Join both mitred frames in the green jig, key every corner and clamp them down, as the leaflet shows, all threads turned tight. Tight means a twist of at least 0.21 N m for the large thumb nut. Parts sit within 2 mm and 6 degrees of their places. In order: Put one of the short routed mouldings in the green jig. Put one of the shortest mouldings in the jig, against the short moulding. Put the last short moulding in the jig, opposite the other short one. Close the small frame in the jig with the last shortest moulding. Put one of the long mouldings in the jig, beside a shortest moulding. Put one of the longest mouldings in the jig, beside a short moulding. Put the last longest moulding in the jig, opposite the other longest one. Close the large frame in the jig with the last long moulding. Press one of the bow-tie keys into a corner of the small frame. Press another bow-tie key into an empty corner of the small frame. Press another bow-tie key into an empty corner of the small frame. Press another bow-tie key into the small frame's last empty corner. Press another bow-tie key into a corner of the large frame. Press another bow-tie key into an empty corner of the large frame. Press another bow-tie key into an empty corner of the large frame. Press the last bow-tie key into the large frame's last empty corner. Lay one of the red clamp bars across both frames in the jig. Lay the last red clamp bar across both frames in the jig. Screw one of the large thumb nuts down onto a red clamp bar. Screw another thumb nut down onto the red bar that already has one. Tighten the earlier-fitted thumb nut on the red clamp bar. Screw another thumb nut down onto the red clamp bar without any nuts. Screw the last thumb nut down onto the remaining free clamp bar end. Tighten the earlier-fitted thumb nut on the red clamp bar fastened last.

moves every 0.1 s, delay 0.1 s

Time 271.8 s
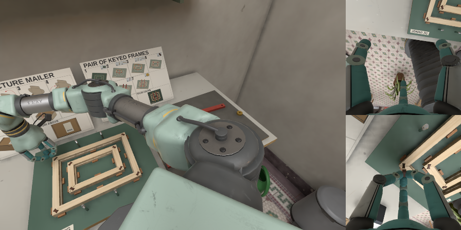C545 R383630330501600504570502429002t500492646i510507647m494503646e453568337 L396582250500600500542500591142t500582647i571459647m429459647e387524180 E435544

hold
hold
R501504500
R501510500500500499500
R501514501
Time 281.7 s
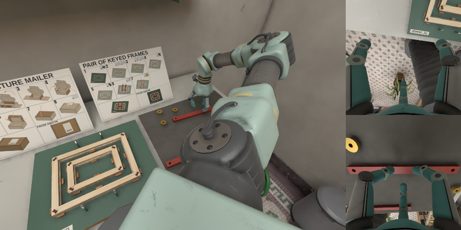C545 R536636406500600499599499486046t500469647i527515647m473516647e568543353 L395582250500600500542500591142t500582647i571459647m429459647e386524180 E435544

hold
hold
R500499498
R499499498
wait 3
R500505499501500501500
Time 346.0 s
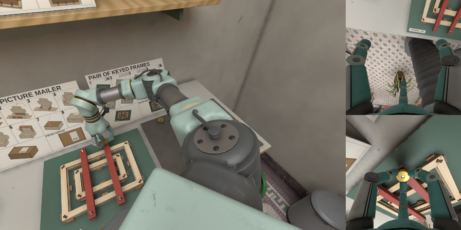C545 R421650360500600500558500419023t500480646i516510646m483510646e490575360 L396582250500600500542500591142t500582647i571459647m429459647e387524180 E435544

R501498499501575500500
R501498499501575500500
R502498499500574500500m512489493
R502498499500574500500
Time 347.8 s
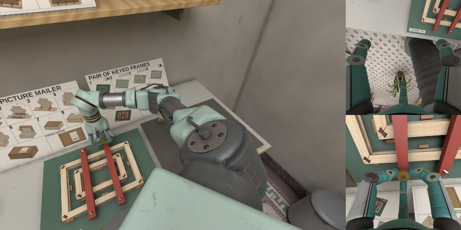C545 R421650361500600500401500511027t500479646i518512647m481511647e492586356 L396582250500600500542500591142t500582647i571459647m429459647e387524180 E435544

Rt500495500i503501499m497501499
Rt500495500i505502499m495502499
R500498498500500500500t500496501i505502500m496502500
Ri503501501
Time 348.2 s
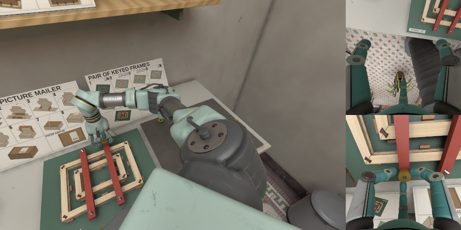C545 R421650361500600500401500510038t500473646i523514646m477513646e492586356 L396582250500600500542500591142t500582647i571459647m429459647e386524180 E435544

R500498498
R501497499
R505488502500497500500
R512479506500492500500
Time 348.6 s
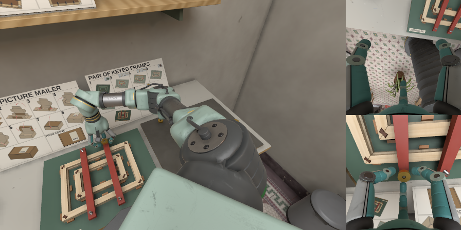C545 R421649361500600500400500510040t500472647i524514647m476513647e492585356 L396582250500600500542500591142t500582647i571459647m429459647e387524180 E435544

R525476516500482500500
R539481525500473500500
R550488533500465500500
R555494537500462500500
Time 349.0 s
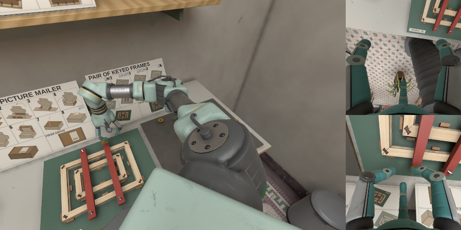C545 R432643368500600500401500483040t500472647i524514647m476514647e503579362 L396582250500600500542500591142t500582647i571459647m429459647e387524180 E435544

R556497538500460500500
R556498538500460500500
R555498537500460500500
R555498537500460499500
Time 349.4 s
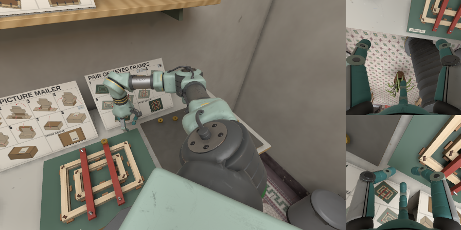C545 R451643382500600500420500440040t500472647i524514647m476514647e519573365 L396582250500600500542500591142t500582647i571459647m429459647e386524180 E435544

R556498537500460500500
R556498537500460500500
R556499537500461500500
R553502536500463500500
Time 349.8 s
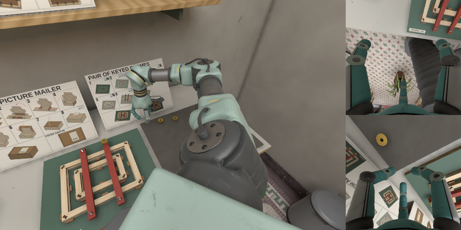C545 R469643395500600500456500410040t500472647i524514647m476514647e532566366 L396582250500600500542500591142t500582647i571459647m429459647e386524180 E435544

R546511530500468500500
R535519523501474500500
R522523513501483500500
R512521507
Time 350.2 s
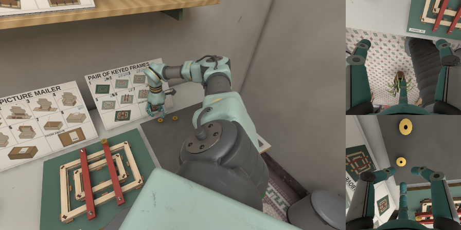C545 R482648404500600500487500401040t500472647i524514647m476514647e536565365 L396582250500600500542500591142t500582647i571459647m429459647e386524180 E435544

R505514502
R502507499
hold
R500500498500500500500
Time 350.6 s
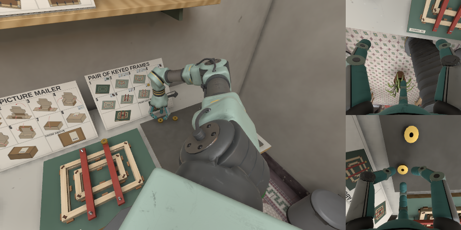C545 R484653405500600500489500401040t500472647i524514647m476514647e536567365 L396582250500600500542500591142t500582647i571459647m429459647e386524180 E435544

hold
hold
hold
R499505499
R498512499
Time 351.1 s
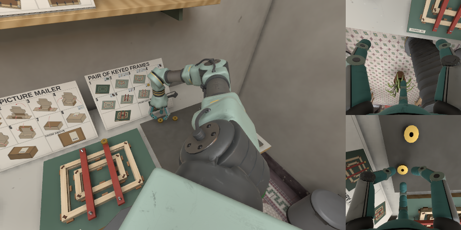C545 R483653405500600500489500401040t500472647i524514647m476514647e535567365 L396582250500600500542500591142t500582647i571459647m429459647e386524180 E435544

R498518499
R499518499
R500516499
R501512499
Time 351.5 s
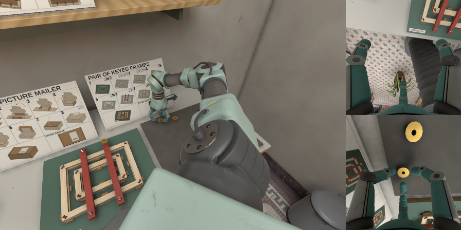C545 R482659405500600500489500401040t500472647i524514647m476514647e533571364 L396582250500600500542500591142t500582647i571459647m429459647e386524180 E435544

R501507498
R501503498
hold
hold
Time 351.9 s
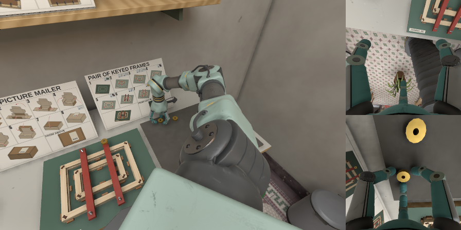C545 R483662405500600500489500401040t500472647i524514647m476514647e532572364 L396582250500600500542500591142t500582647i571459647m429459647e386524180 E435544

hold
Rt500504500i496497500m504498500
Rt500505500i495497500m505498500
Rt500505500
Rt500505500i494496499m505497500
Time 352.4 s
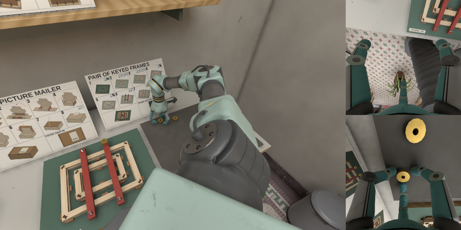C545 R483662405500600500489500401033t500476647i522513647m479512647e532572364 L396582250500600500542500591142t500582647i571459647m429459647e386524180 E435544

Rt500505500i495497500m505497500
Rt500505500i495497500m505497500
Rt500501500i500499500m502498500
Rt500506497i491495496m508495496
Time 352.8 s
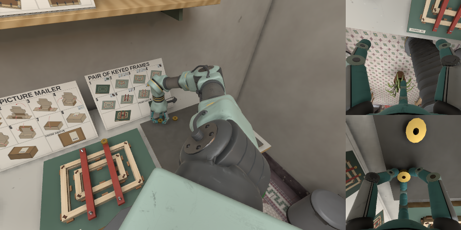C545 R482662405500600500489500401026t500480647i519511648m482511648e532572364 L396582250500600500542500591142t500582647i571459647m429459647e386524180 E435544

R501500499t500512494i484491491m515491491
Rt500517491i478488487m521488487
Rt500516492m520489488
hold
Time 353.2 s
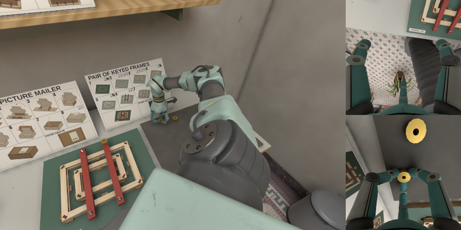C545 R483662405500600500489500401022t500482646i517511646m484509646e532572364 L396582250500600500542500591142t500582647i571459647m429459647e386524180 E435544

R500497498i480487488
R500486498
R500472498
R501457499
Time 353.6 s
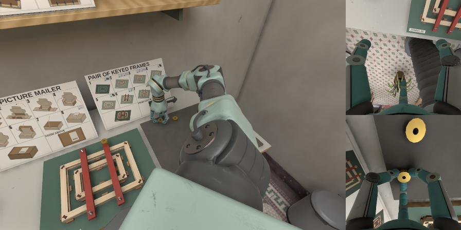C545 R483659405500600500489500401022t500482646i517510646m484509646e533571364 L396582250500600500542500591142t500582647i571459647m429459647e386524180 E435544

R500448496500498500500
R497448485500491500500
R493454472500481500500
R489469457500471500500
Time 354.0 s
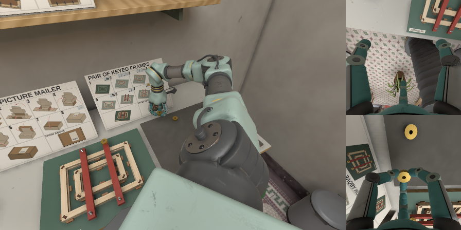C545 R481643401500600500498500400022t500482646i517510646m484509646e539562365 L396582250500600500542500591142t500582647i571459647m429459647e386524180 E435544

R487483448500464500500m520491489
R485494442500461500500
R485498441500460500500
R485499440499460499500
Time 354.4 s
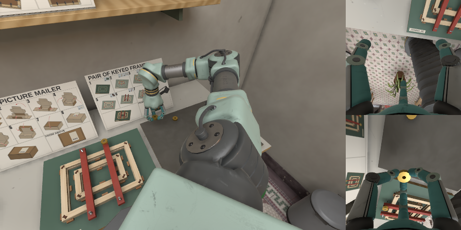C545 R476639384500600501541501409022t500482646i518510646m484510646e542560365 L396582250500600500542500591142t500582647i571459647m429459647e386524180 E435544

R485499441499459499500
R484498441499459500500
R484498441499459500500
R485498441500460500500
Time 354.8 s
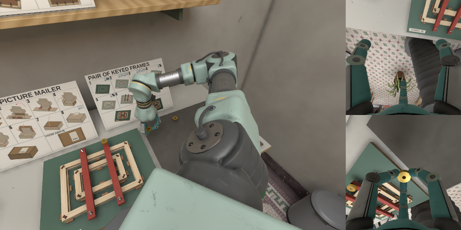C545 R471639364500600501579500438022t500482646i518510646m484510646e539562365 L396582250500600500542500591142t500582647i571459647m429459647e386524180 E435544

R485499440500460500500
R485498441500460500500
R484498441499459500500e467515502
R484499441499459500500e463514502
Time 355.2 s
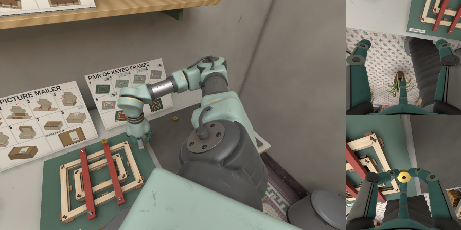C545 R466639344500600501598500482022t500482646i518510646m484510646e531567366 L396582250500600500542500591142t500582647i571459647m429459647e386524180 E435544

R484499441499459500500
R485499441499460500500
R485498441500460500500
R485498441500460500500
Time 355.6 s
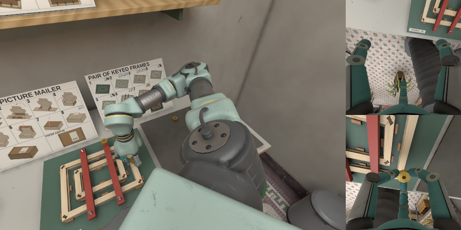C545 R460639325500600500596500530022t500482646i518510646m484510646e516572366 L396582250500600500542500591142t500582647i571459647m429459647e386524180 E435544

R485499441500459500500
R485502442500460500500
R486505446500463500500
R490510459500472500500
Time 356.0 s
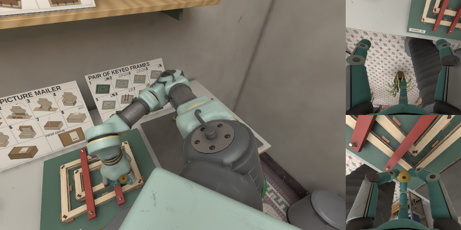C545 R455640305500600500571500570022t500482646i518510646m484510646e496577361 L396582250500600500542500591142t500582647i571459647m429459647e386524180 E435544

R494513474499482500500
R498512487
R500508494499497500500
R501503498500499500500
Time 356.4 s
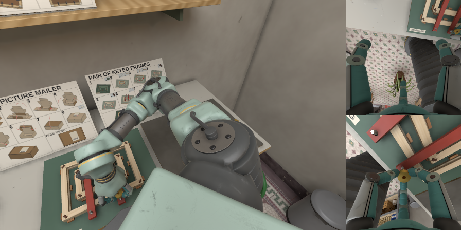C545 R453644299500600500559500580022t500482646i518510646m484510646e490580358 L396582250500600500542500591142t500582647i571459647m429459647e387524180 E435544

hold
hold
hold
hold
hold
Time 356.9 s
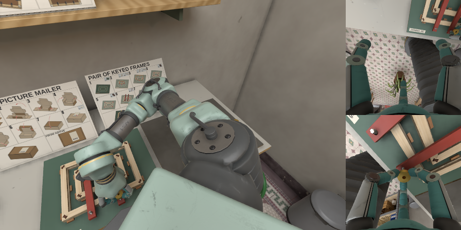C545 R453645299501600500559500581022t500482646i518510646m484510646e490580358 L396582250500600500542500591142t500582647i571459647m429459647e387524180 E435544

hold
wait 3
R501499500t501514493m520492489
hold
hold
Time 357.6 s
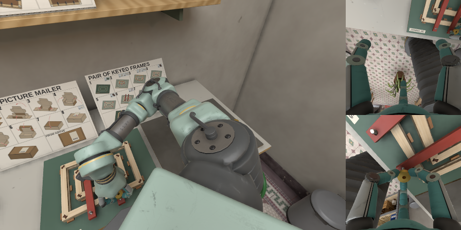C545 R453645299501600500559500581022t500482646i518510646m484510646e490580358 L396582250500600500542500591142t500582647i571459647m429459647e386524180 E435544

hold
R499502497501500501500
R498505496
R499506496
R500505498t501514493i478488487
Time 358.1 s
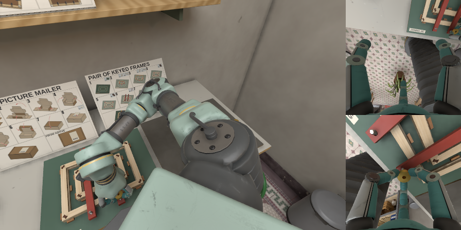C545 R453646299500600500559500581022t500482646i518510646m484510646e489581357 L396582250500600500542500591142t500582647i571459647m429459647e386524180 E435544

R501504499
R501503499
R501502499
R500501499
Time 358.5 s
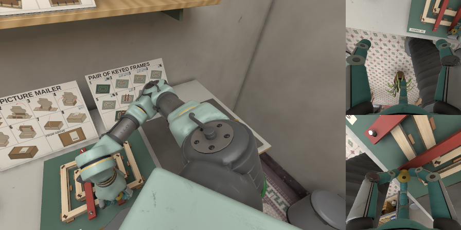C545 R453648298500600501559500581022t500482646i518510646m484510646e489582357 L396582250500600500542500591142t500582647i571459647m429459647e386524180 E435544

R500501499
hold
hold
hold
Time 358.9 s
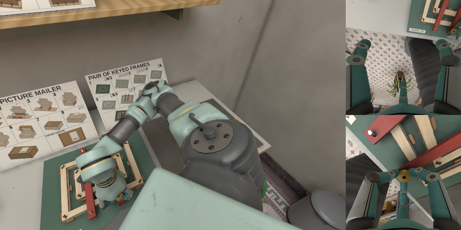C545 R452648298500600501559500581022t500482646i518510646m484510646e489582357 L396582250500600500542500591142t500582647i571459647m429459647e386524180 E435544

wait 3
R501500499
R501502499t501514494i478489487m519491490
R501503499500501500500
R501503499500506500500
R501501499500525501500
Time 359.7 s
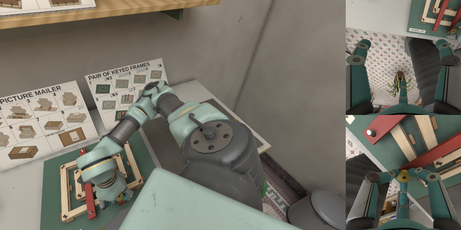C545 R453649298500600500560500580022t500482646i517511646m484510646e490583357 L396582250500600500542500591142t500582647i571459647m429459647e386524180 E435544

R500500500500546501500
R500499500500561501500
R500500500500568500500e508518494
R501500500500569500500e504511496
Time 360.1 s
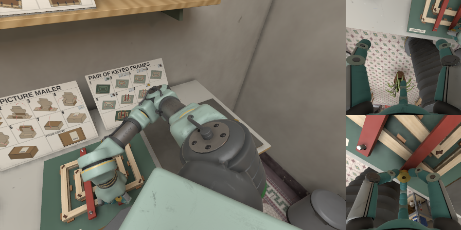C545 R452650298499600500592501540022t500482646i517510646m484510646e493589356 L396582250500600500542500591142t500582647i571459647m429459647e386524181 E435544

R501500500500570500500e502506497
R501499500500570501500e501503499
R501499500500570501500e500500500
R501499500500569501500e500500500
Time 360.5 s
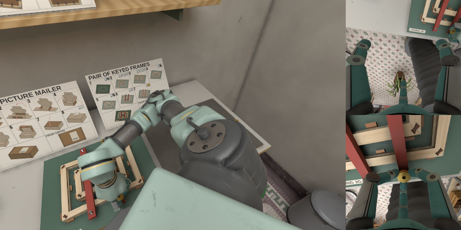C545 R452650299499600501592501460022t500482646i517510646m484510646e494590355 L396582250500600500542500591142t500582647i571459647m429459647e386524181 E435544

R501499500500569500500e500501500
R502500500500570500500e500501500
R502499499500570500500e500501500
R502499499500570501500e500500500
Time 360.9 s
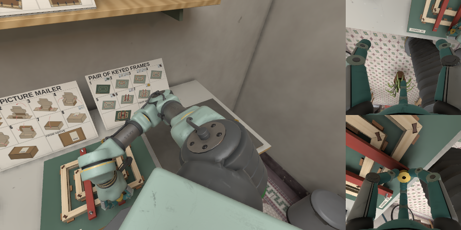C545 R452650299500600501534501406022t500482646i517510646m484510646e494590355 L396582250500600500542500591142t500582647i571459647m429459647e386524180 E435544

R502499499500570501500e502504499
R502499499499570501500
R502499499499566501500
R501499499500547500500
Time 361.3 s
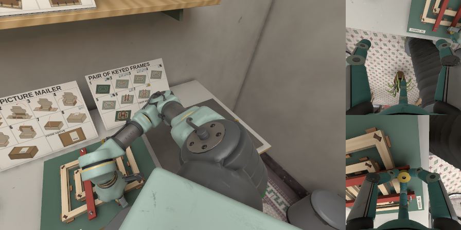C545 R453650299499600501454500411022t500482646i517510646m484510646e496593354 L396582250500600500542500591142t500582647i571459647m429459647e387524180 E435544

R501499498500525500500
hold
hold
hold
